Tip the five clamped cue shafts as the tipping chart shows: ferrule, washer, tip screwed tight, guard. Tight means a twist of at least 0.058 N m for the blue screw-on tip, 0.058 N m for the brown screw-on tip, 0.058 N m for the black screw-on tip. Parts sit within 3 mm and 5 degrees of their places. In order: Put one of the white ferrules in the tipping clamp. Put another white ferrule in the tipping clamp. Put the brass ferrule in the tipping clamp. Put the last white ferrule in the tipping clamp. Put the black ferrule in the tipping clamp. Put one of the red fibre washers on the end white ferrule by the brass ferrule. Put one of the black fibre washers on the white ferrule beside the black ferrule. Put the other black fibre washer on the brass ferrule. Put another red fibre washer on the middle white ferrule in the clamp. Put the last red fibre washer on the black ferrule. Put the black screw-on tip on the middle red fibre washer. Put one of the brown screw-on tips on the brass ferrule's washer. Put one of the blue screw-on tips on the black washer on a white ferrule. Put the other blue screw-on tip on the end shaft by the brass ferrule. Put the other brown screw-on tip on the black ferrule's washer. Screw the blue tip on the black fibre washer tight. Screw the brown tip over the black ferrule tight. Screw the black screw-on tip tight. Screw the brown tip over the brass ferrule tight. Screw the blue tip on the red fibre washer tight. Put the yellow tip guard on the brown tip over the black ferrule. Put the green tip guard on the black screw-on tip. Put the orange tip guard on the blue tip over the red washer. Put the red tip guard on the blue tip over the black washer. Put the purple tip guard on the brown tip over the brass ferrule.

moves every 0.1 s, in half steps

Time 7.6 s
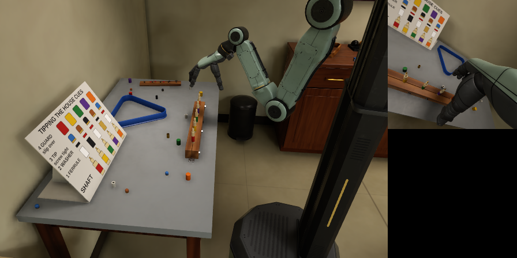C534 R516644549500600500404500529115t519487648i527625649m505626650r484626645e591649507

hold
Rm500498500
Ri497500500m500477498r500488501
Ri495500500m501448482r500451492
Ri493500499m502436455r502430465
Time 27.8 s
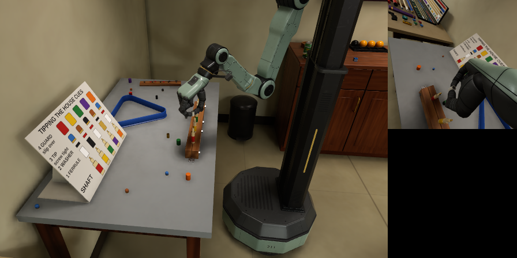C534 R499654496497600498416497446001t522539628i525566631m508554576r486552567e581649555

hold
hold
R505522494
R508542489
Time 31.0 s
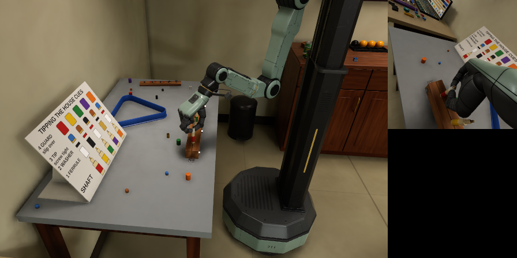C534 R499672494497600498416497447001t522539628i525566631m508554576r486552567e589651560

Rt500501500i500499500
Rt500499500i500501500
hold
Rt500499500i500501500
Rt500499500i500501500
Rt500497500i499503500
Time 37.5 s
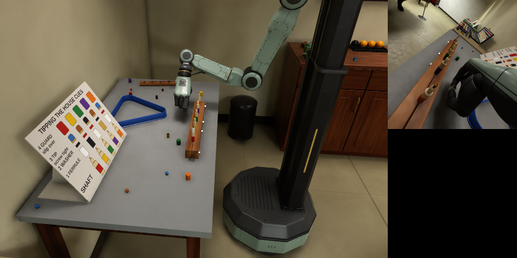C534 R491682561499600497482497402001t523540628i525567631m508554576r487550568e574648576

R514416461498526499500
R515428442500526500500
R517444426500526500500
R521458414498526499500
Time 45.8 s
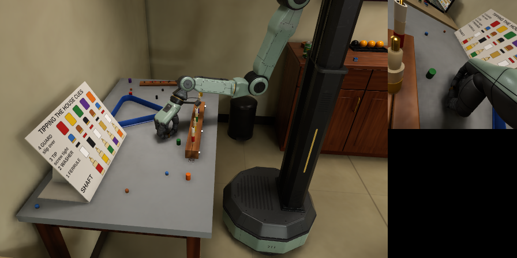C534 R471697519497600498426496433000t522540628i525567631m508553581r487549573e575648564

R502472504m500500496r500501497
R505454516500498500500
R511444533500492500500m500501497r500501497
R518442550501488498500
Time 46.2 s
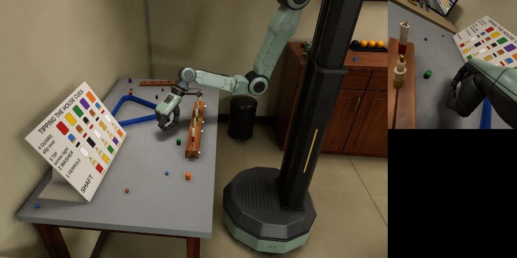C534 R473686524497600497429496430001t522540628i525567631m508553577r487550569e575648565

R527446564501490498500
R535446570r500501498
R543444566501502498500
R551444559501506498500
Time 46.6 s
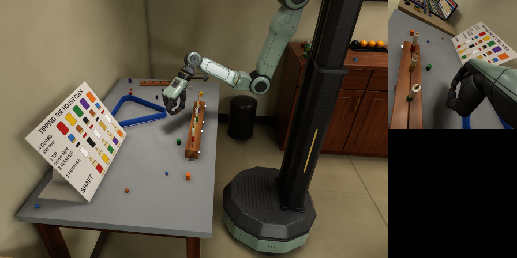C534 R481674539497600498430496429001t522540628i525567631m508554576r487551567e580649569

R556444553500508497500
R562448550500508497500
R569452548501508498500
R569462541
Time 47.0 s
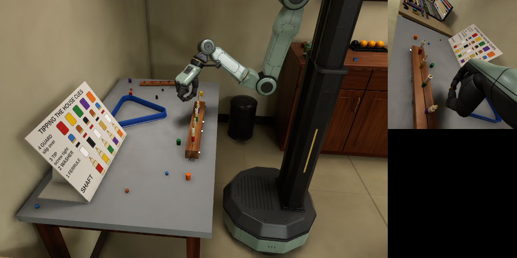C534 R493664548496600497426495433001t522541628i525567631m508554576r487551567e589651571

R565476533
R552494523
R534508515
R517512507
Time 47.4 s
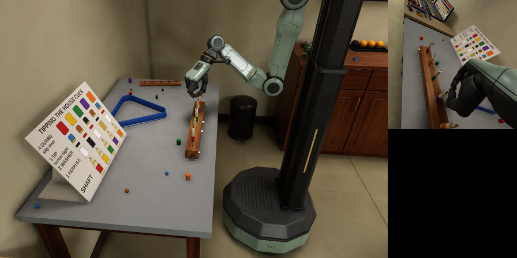C534 R505662554497600497426496433001t522541628i525567631m508554576r487551567e598652571

R506510502
R502506501501498498500
hold
hold
hold
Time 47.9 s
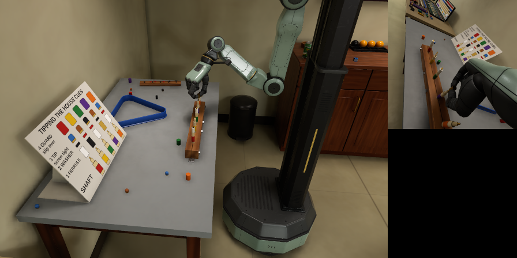C534 R506663554497600498426497433001t522541628i525567631m508554576r487551567e599652571

R500504497
R500510497
R500512497
R500514500
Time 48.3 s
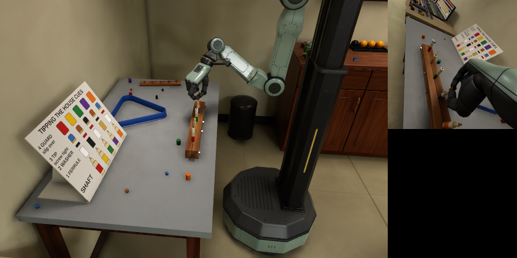C534 R506664554498600498426497433001t522541628i525567631m508554576r487551567e599652570

R500514500
R500512500
R498510499
R497508498
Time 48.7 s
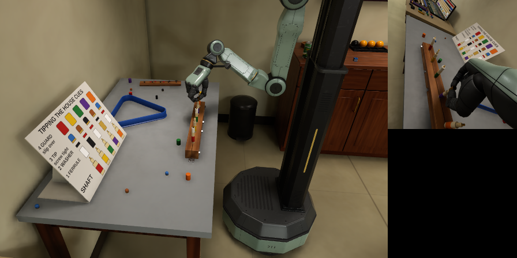C534 R505667554498600498426497433001t522541628i525567631m508554576r487551567e601652570

R502506501
R506508505
R503512502
R500516500t502504499i501494497
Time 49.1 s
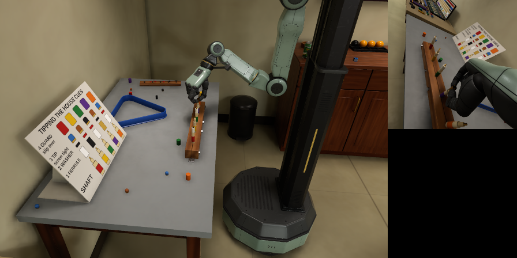C534 R506669554497600498426497433001t522541628i525568631m508554576r487551567e602652570

R500514500
R500510500
R500506500
hold
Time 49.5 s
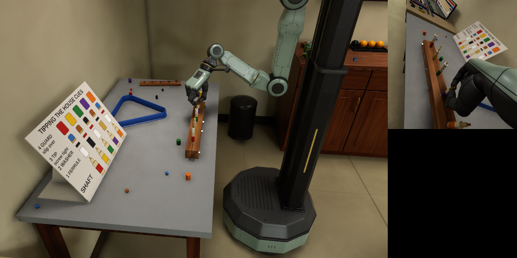C534 R505672554498600498426497433001t523541629i525567631m508554576r487551567e603652570

hold
R500502500t501503499i501496498
Rt500501499i500499499
R503502500t500499500i500501500
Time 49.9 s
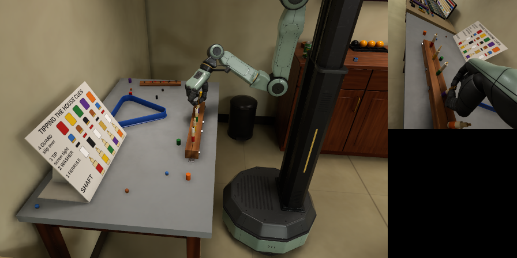C534 R505672554498600498426497433001t523540629i525568631m508554576r487551567e603652570

hold
Rt500499500i500501500
Rt500499500
Rt500496500i499503500
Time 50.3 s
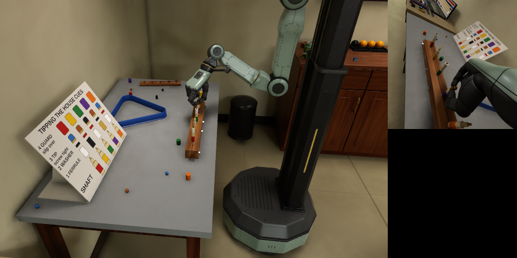C534 R506672554498600498426497433004t523539629i524570631m508554576r487551567e603652570

R499498502t500493501i499509500m500499504r500499504
R498484503t500494500i499510499m500499508r500498506
R494470508t500498500i500506500m500498509r500499506
R484462525500494500500t500501500i500501500m500500507r500499507
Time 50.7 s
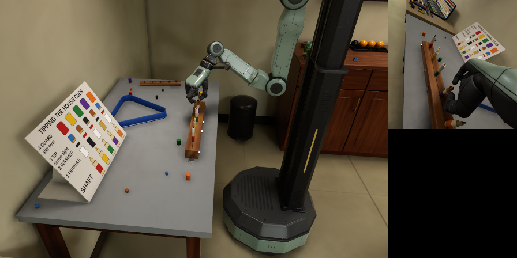C534 R505668555497600498427497432013t523533629i524579631m508552585r487550573e601652570

R470460545500488500500m500500505r500499506
R457474565500486500500m500501504r500499505
R451492581500486500500
R457508590501488498500
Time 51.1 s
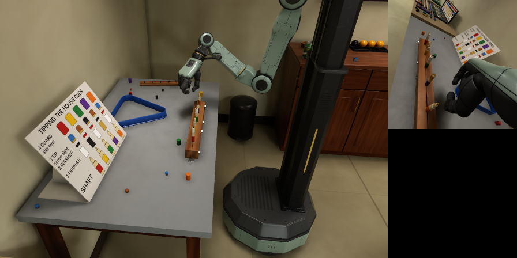C534 R497663568497600497433496426012t523534629i523578631m508552589r487549579e586651575

R467520592501494498500r500500501
R480532592
R491540590500502500500
R500548589502508501500
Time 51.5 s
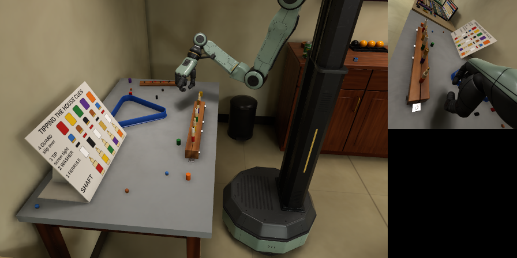C534 R492671591498600496435496424012t523534629i523578631m508553590r487549580e579649582

R506550586502510501500
R512552585503512500500
R514548587503514500500
R511540590503514500500
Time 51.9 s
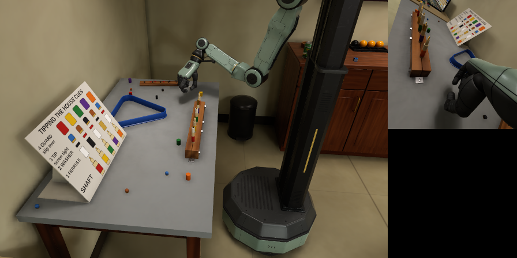C534 R494681608498600497429496430012t523534629i523578631m508553590r487549580e580648586

R511530594503514500500
R508514597502514501500
R505498598502514501500
R503486598503512500500
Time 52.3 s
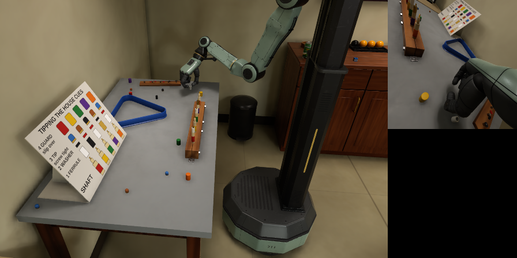C534 R495684632497600497421496439012t523534629i523578631m508553590r487549580e578646595

R501482594503508500500
R499502576
R498526553501502498500
R500532527
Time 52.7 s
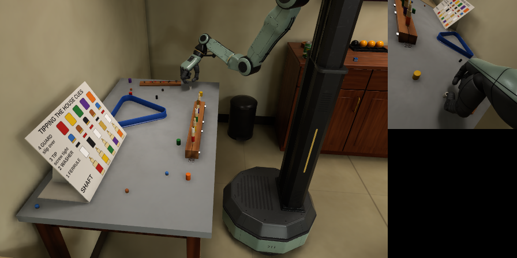C534 R495687647497600497419496441012t523534629i523578631m508553590r487549580e573641605

R499526509
R500518500
R500510500
R500504500
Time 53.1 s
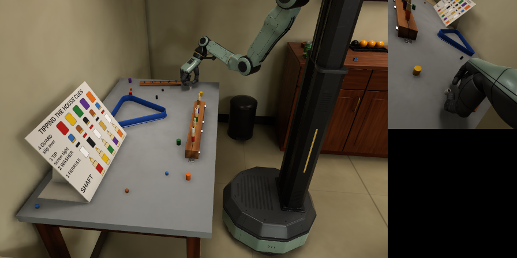C534 R495690648497600498419496441012t523534629i523578631m508553590r487549580e573641606

hold
hold
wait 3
R500500497
hold
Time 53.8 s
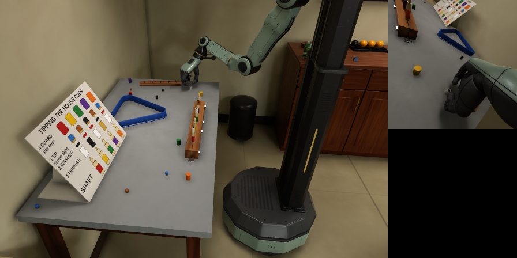C534 R495690648497600498419497441012t523534629i523578631m508553590r487549580e573641605

hold
hold
R500520500
R500538500
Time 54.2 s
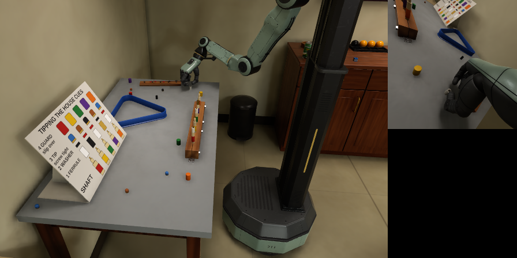C534 R495692647497600498419497441012t523534629i523578631m508553590r487549580e573641605

R500532500
R500516500502500501500
R500508500
R501504498
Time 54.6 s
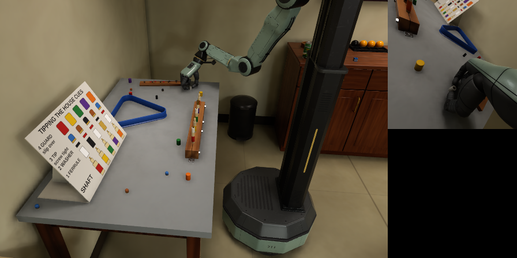C534 R495697647497600498419496441012t523534629i523578631m508553590r487549580e574641605

hold
R500500500
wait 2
Rt499503500i500496500
Rt499505500i500495500
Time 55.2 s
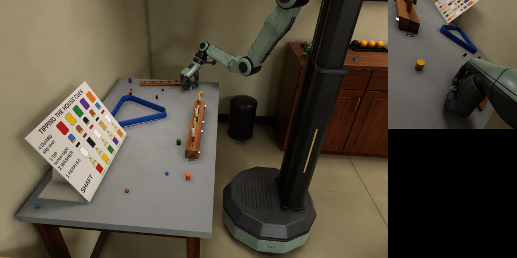C534 R495697647497600498419497441011t523535629i523577631m508553590r487549580e574641605

Ri501495500
Rt500503499i500495500
Ri501495500
Ri500495500
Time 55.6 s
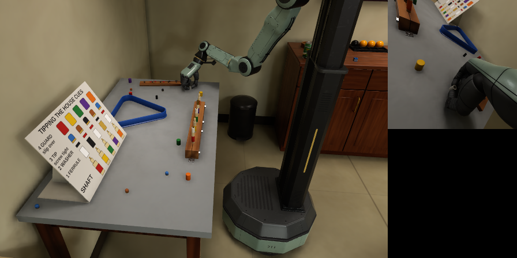C534 R495697647497600498419497441003t522540629i524571631m508553590r487549580e574641605

Rt501502500i501495500
Rt500499500i500499499
Rt501502499i501498498m500500498r500500498
Rt501504498i501497498m500499496r500500496
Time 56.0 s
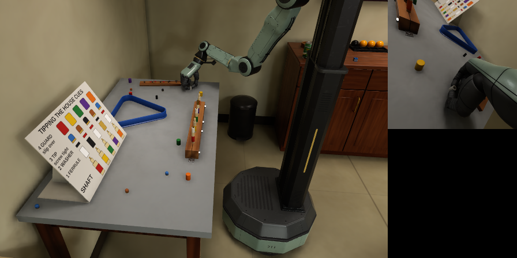C534 R495697647497600498419497441002t522539629i525568630m508553589r487549579e574641605

hold
Rt500505498i500496498m500500496r500500496
Rm500500496r500500497
Rt500504499m500500496r500500497
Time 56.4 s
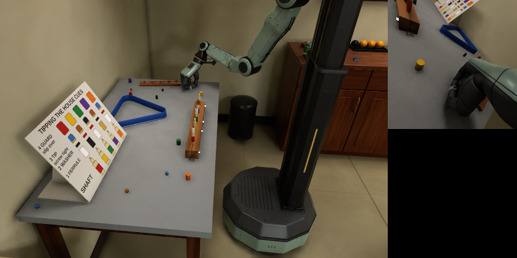C534 R495697647497600498419497441000t522541628i525568630m508552584r487549574e574641605

Rm500500496r500501497
R501490498m500500496r500501497
R501474491
R504460474m500501497r500501497
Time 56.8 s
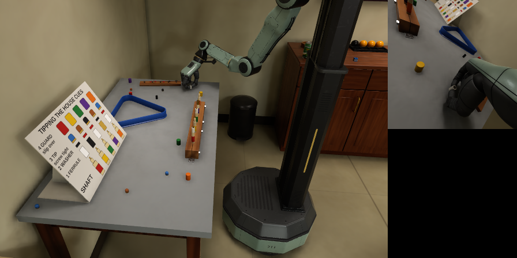C534 R495694647497600498419497441000t522541628i525568630m508552579r487550571e574642604

R508454451
R511454431
R514456413m500501498r500501498
R516460403
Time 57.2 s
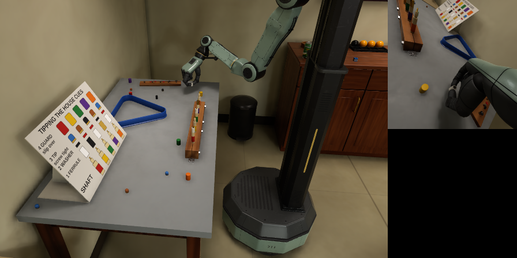C534 R498684632497600499419497441001t522541628i525568630m508553577r487551568e579646595

R517462399
R517462399
R516462400
R516462400
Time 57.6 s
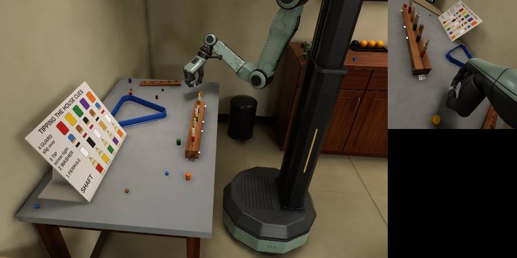C534 R501675610497600499419497441001t522541628i525568630m508554575r487551567e587650583

R517460399
R516458400
R515458402
R514462409
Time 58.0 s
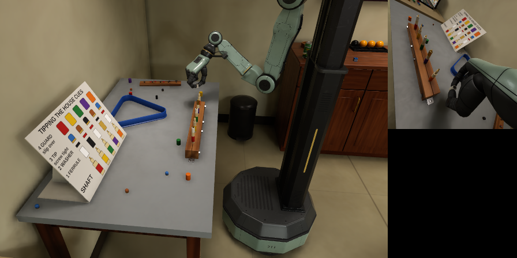C534 R505666588497600499419497441001t522541628i525568630m508554575r487551567e594652575

R512472425
R510484443
R505496462
R504506478
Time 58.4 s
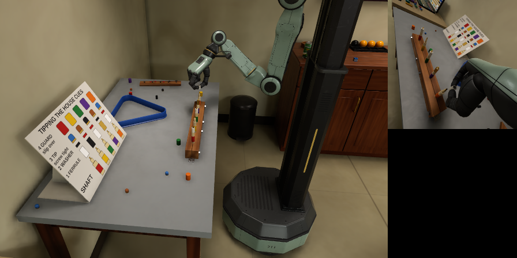C534 R507662575497600499419497441001t522541628i525568630m508554575r487551567e598652572

R501508491
hold
hold
R500500500
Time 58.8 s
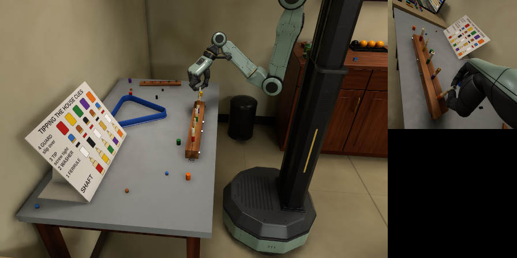C534 R507663574497600498419497441001t522541628i525568630m508554575r487551567e599652572

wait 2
R498506499
R500510497
R500514497
R500516500
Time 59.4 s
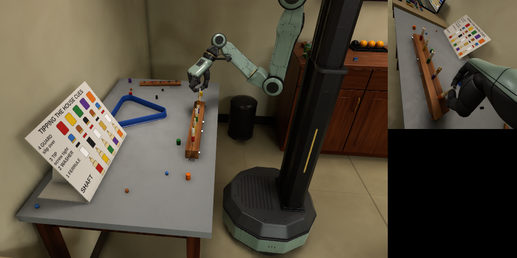C534 R507665574497600498419497441001t522541628i525568630m508554575r487551567e600652571

R500514500
R500510500
R498508499
R497508498
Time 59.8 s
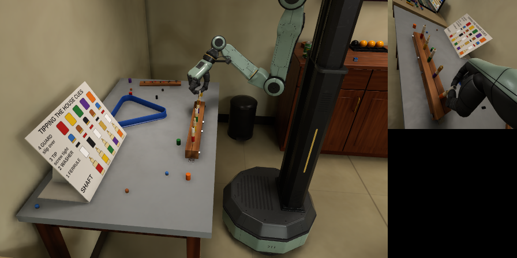C534 R507668574497600498419497441001t522541628i525568630m508554575r487551567e601652571

R502508501
R505508504
R502512501
R498516499
